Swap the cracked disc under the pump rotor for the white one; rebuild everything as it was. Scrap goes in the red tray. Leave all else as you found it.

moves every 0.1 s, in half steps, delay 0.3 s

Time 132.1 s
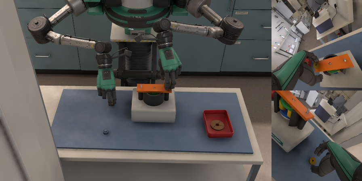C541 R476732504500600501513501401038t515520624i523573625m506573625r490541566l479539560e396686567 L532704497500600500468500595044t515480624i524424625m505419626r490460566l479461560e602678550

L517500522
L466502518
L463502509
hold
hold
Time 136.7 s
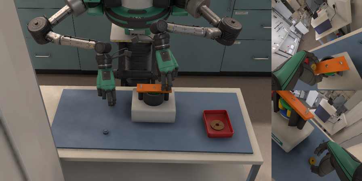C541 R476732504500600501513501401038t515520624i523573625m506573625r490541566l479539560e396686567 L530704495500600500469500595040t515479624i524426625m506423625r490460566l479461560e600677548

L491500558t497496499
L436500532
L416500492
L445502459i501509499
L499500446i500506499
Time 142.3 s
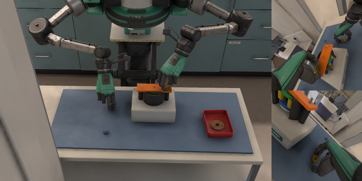C541 R475739504500600500513500401035t515521624i523571625m506571626r490541566l479539560e396688568 L536705495500600500567500574020t515471624i524437625m506435625r490457556l478458551e617676564

Rt501504499i500497499m500498499r500500499l500500499 Lt500502500i500497500m500498500
Rt501508497i499494498m500495497r500500497l500500497 Lt500507500i500493500m500493500r500501502l500501501
Rm500496498l501500497 Lt500509500i500491500m500492500r501503503l500500503
Rt501509498i499494499m500495499r500500497 Lr500502506l500501503
Rm500496499r500500497l501501497 Lm501497500r500501504l501502506
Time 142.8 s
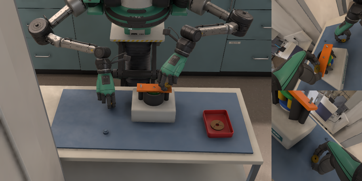C541 R475739504500600500513500401022t515527624i524565625m506563625r490541566l479539559e396688568 L536705495500600500567500574026t515474624i524433625m506432625r490457556l478458551e617676564

hold
Rt501510498r500500497l500500498 Lr500500502l500500503
Rr500500497l500500498 L500496500r500500502l500500502
R500498500 L500486500r500500502
R500496500r500501497l500501498 L500476500r500500502
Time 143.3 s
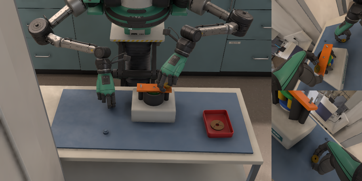C541 R475739504500600500513500401020t515528624i523565625m506562625r490540561l479540555e396688568 L536705495500600500567500574042t515482624i524425625m506424625r490460562l479461558e617676564

R500492500 L500472500r500500502
R500490500 L504468501500496500500r500500502
R500484500r499501499l500501499 L513454504500486500500
R499474501 L528442508500478500500
R499454501500496500500 L557444516500474500500
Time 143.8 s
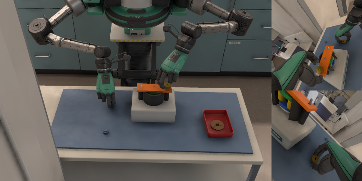C541 R475738504500600501513500401020t515528624i523565626m506562625r490541557l479540552e396688568 L536700495500600500567500574043t515482624i524425625m507424625r490460565l478461559e616675563

R501432501500494500500r500502499 L581456522500472500500
R501408499500492500500t501511497i499493498m500496498 L595472525500472500500
R504396498500492500500t501513497i499492498m500495498 L600486526501474499500
R508390497500492500500t501514496e509456476 L601494528501474499500
R520392494501494501500e519458466 L600498529501472499500
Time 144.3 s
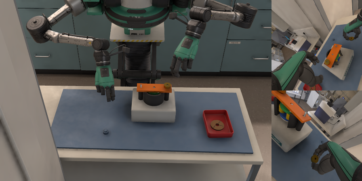C541 R475726504500600500516500401020t515528624i523565626m506562625r490543556l478541551e395685567 L549687499500600499550501587043t515482624i524425625m507424625r490460566l478461559e622670569

R541402489501494501500e536464451 L600498526500472500500
R565420484500492500500e558470439 L598500525501472501500
R586448477500492500500e572480436 L592502525503474500500
R600476474500492500500e584488439 L578500520501474499500
R606504474500492500500e585496446 L553500514500472500500
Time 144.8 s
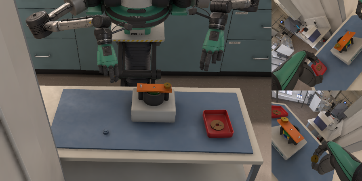C541 R481699502500600501522501403020t515529624i524565626m506562625r490543556l478541551e399675560 L576686506500600499527501596043t515482624i524425625m507424625r490460566l478461559e631664592

R594518477497494500500 L528500508500476500500
R560524483497496500500 L511498503500486500500
R528524491499496499500 L503498500
R507518498t501512496
R501508501t501508498i499494498m500497499l500501500
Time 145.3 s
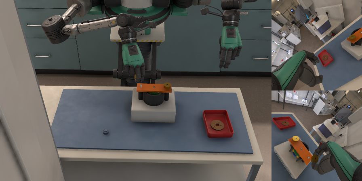C541 R506696496500600501529501404020t515529624i524565626m506562625r490543556l478541551e420672545 L591686510499600500504500600043t515482624i524425625m507424625r490460566l478461559e633659606

hold
Rt501509498
hold
hold
R497500500
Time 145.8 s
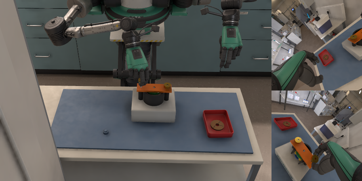C541 R508699495500600501530501405020t515528624i524564625m506562625r490544556l478542551e422674544 L591686510500600500503500600043t515482624i524425625m507424625r490460566l478461559e633659607

R496502499
R496504499
R496506499
R499508499
R500510500
R500510500
